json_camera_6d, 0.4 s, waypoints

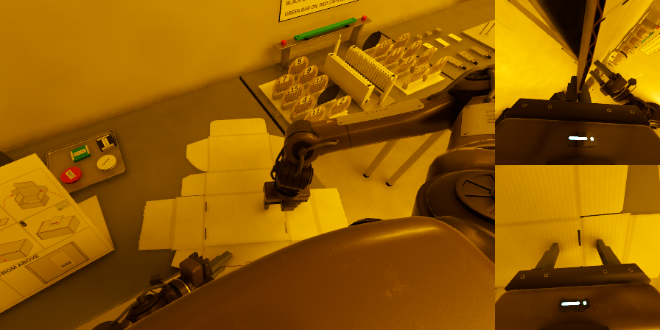R 97 114 706, -1 47 88, 100 -6 5, 74. L -52 233 605, 62 -26 74, -5 -96 -29, 3. Base. Camera 668, 0 -55 -83
{"right": {"position": [0.097, 0.114, 0.706], "rotation": [-0.079, -0.881, 0.467, 0.997, -0.064, 0.048], "gripper": 0.074}, "left": {"position": [-0.052, 0.233, 0.605], "rotation": [-0.784, -0.144, 0.604, -0.048, -0.956, -0.289], "gripper": 0.003}, "base": [0.000, 0.000, 0.000]}

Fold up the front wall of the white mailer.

{"right": {"position": [0.100, 0.120, 0.710], "rotation": [-0.084, -0.876, 0.474, 0.996, -0.072, 0.044], "gripper": 0.074}, "left": {"position": [-0.053, 0.201, 0.605], "rotation": [-0.752, 0.264, 0.604, -0.080, -0.946, 0.314], "gripper": 0.000}, "base": [0.000, 0.000, 0.000]}
